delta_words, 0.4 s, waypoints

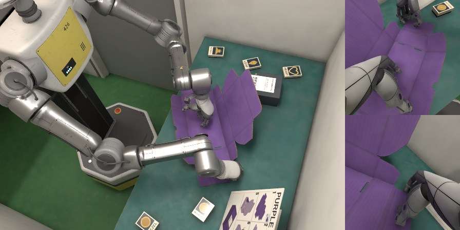R 58 1179 366, -17 98 12, 98 17 0, 28, tips 15 20 122, 16 81 124, 7 47 81, -11 44 71. L -62 1141 599, -57 81 9, -71 -55 44, 62, tips 10 3 133, 15 -104 135, 7 -47 80, -11 -44 71. Base. Camera 1188, -12 87 47, 99 13 0

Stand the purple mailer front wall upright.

R left 38 near 8 tipnear 1 cw 6 tipleft 1 close 1t500500500i500500500m500499500r500500500 L left 1 down 3 away 2 tipaway 1 tipleft 1 open 2t500500500i500497500m500500500r500500500 B500500500
